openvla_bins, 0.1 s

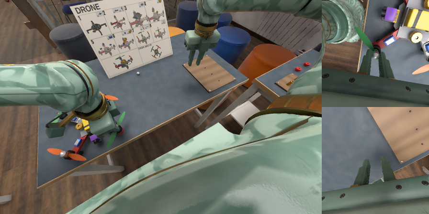R 147 -198 475, 0 50 87, 99 -11 6, 26. L -159 66 367, 0 50 87, -48 -76 44, 17. Base. Head -29 60. Camera 435, 0 -50 -87

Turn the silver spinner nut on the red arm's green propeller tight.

128 128 128 128 128 128 60 128 128 128 128 143 154 25 128 128 128 128 128
